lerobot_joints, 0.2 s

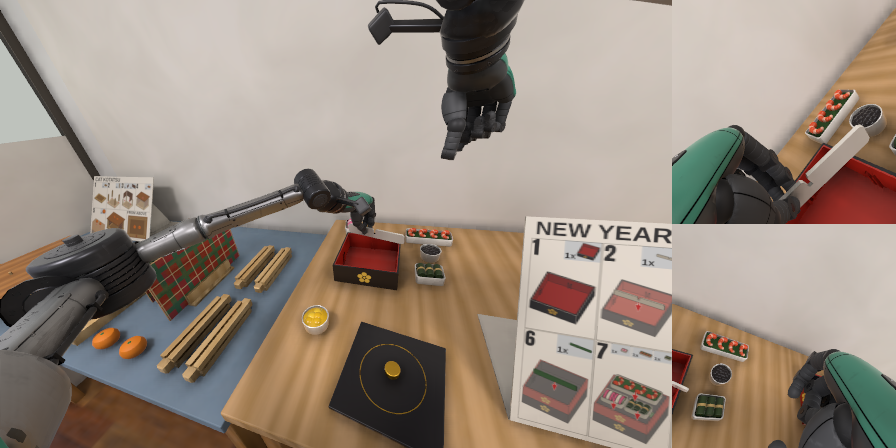R joints 127 10 -80 70 72 -102 70, 581 8 340, 1 -2 -100, 96 -26 1, 26, tips 16 18 107, 16 75 107, 6 44 74, -10 40 66, -21 39 60. L joints 94 53 -78 94 62 -47 28, 673 182 131, 27 -8 -96, -90 33 -28, 0, tips 15 -39 124, 20 -54 125, 4 -52 125, -13 -48 121, -28 -50 109. Torso joints 185. Base. Head 23 19. Camera 177 37 436, 79 37 -49, 38 -92 -8
{"right_j1.pos": 126.8, "right_j2.pos": 9.9, "right_j3.pos": -79.9, "right_j4.pos": 70.4, "right_j5.pos": 71.8, "right_j6.pos": -102.3, "right_j7.pos": 70.1, "right_grip.pos": 27, "right_thumb_x.pos": 15.7, "right_thumb_y.pos": 18.0, "right_thumb_z.pos": 106.9, "right_index_x.pos": 16.5, "right_index_y.pos": 75.2, "right_index_z.pos": 107.3, "right_middle_x.pos": 6.3, "right_middle_y.pos": 43.5, "right_middle_z.pos": 73.8, "right_ring_x.pos": -10.2, "right_ring_y.pos": 40.2, "right_ring_z.pos": 66.0, "right_little_x.pos": -21.5, "right_little_y.pos": 39.1, "right_little_z.pos": 59.5, "left_j1.pos": 93.6, "left_j2.pos": 53.0, "left_j3.pos": -77.8, "left_j4.pos": 94.5, "left_j5.pos": 62.2, "left_j6.pos": -47.4, "left_j7.pos": 28.4, "left_grip.pos": 0, "left_thumb_x.pos": 15.2, "left_thumb_y.pos": -39.3, "left_thumb_z.pos": 124.0, "left_index_x.pos": 20.4, "left_index_y.pos": -54.4, "left_index_z.pos": 125.4, "left_middle_x.pos": 3.8, "left_middle_y.pos": -51.9, "left_middle_z.pos": 125.0, "left_ring_x.pos": -12.8, "left_ring_y.pos": -48.4, "left_ring_z.pos": 121.5, "left_little_x.pos": -27.7, "left_little_y.pos": -49.9, "left_little_z.pos": 109.4, "t1.pos": 185.2, "forward.pos": 0.0, "left.pos": 0.0, "turn_left.pos": 0.0, "pan.pos": 23.0, "tilt.pos": 18.6}

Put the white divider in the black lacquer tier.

{"right_j1.pos": 126.8, "right_j2.pos": 9.9, "right_j3.pos": -79.8, "right_j4.pos": 70.4, "right_j5.pos": 71.8, "right_j6.pos": -102.3, "right_j7.pos": 70.1, "right_grip.pos": 28, "right_thumb_x.pos": 15.7, "right_thumb_y.pos": 18.0, "right_thumb_z.pos": 107.0, "right_index_x.pos": 16.5, "right_index_y.pos": 75.2, "right_index_z.pos": 107.2, "right_middle_x.pos": 6.3, "right_middle_y.pos": 43.5, "right_middle_z.pos": 73.9, "right_ring_x.pos": -10.3, "right_ring_y.pos": 40.4, "right_ring_z.pos": 65.4, "right_little_x.pos": -21.2, "right_little_y.pos": 38.9, "right_little_z.pos": 59.0, "left_j1.pos": 95.5, "left_j2.pos": 47.7, "left_j3.pos": -78.4, "left_j4.pos": 83.8, "left_j5.pos": 72.0, "left_j6.pos": -54.4, "left_j7.pos": 18.3, "left_grip.pos": 0, "left_thumb_x.pos": 14.9, "left_thumb_y.pos": -55.4, "left_thumb_z.pos": 118.0, "left_index_x.pos": 20.0, "left_index_y.pos": -44.4, "left_index_z.pos": 121.5, "left_middle_x.pos": 4.0, "left_middle_y.pos": -49.1, "left_middle_z.pos": 123.8, "left_ring_x.pos": -11.7, "left_ring_y.pos": -46.5, "left_ring_z.pos": 120.4, "left_little_x.pos": -27.5, "left_little_y.pos": -50.6, "left_little_z.pos": 109.4, "t1.pos": 185.2, "forward.pos": 0.0, "left.pos": 0.0, "turn_left.pos": 0.0, "pan.pos": 23.0, "tilt.pos": 18.6}
